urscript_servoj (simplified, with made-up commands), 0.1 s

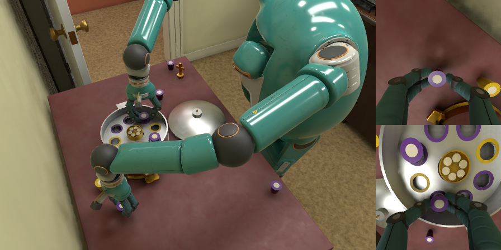R joints 101 22 -92 70 102 -73 72, 493 39 913, 1 2 -100, 99 -11 1, 24, tips 0 -21 145, 12 20 147, -12 20 147. L joints 80 47 -84 52 -84 73 -24, 589 310 836, 0 0 -100, 71 -70 0, 26, tips 0 21 146, 12 -21 147, -12 -22 147. Torso joints 487. Base. Camera 469 762 1680, -11 -65 -75, -99 17 0
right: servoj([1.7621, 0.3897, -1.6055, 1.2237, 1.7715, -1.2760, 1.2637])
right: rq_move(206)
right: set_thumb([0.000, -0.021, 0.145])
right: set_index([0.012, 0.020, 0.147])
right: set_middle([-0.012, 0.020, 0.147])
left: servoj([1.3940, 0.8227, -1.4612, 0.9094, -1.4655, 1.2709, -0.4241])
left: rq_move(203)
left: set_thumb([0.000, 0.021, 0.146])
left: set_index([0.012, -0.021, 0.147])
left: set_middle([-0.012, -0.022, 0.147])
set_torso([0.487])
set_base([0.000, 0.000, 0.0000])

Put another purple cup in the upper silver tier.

right: servoj([1.7615, 0.3893, -1.6058, 1.2251, 1.7698, -1.2751, 1.2656])
right: rq_move(199)
right: set_thumb([0.000, -0.024, 0.145])
right: set_index([0.012, 0.022, 0.147])
right: set_middle([-0.012, 0.022, 0.147])
left: servoj([1.3925, 0.8216, -1.4611, 0.9069, -1.4655, 1.2687, -0.4259])
left: rq_move(208)
left: set_thumb([0.000, 0.020, 0.145])
left: set_index([0.012, -0.021, 0.146])
left: set_middle([-0.012, -0.020, 0.146])
